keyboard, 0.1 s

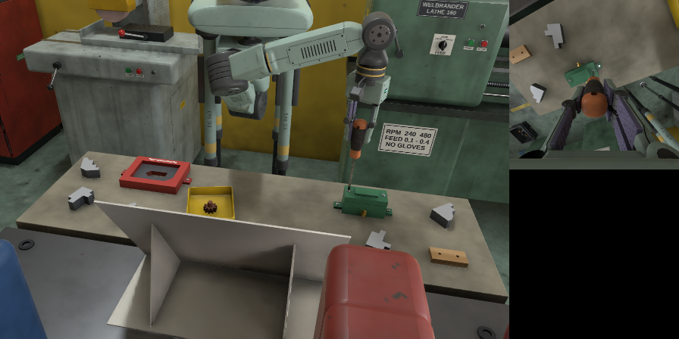R 270 470 915, 0 100 0, -84 0 54, 31. Base. Camera 1594, 2 54 84, 100 -3 0

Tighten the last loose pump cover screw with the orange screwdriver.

> a2 r7 s2 q1 x3
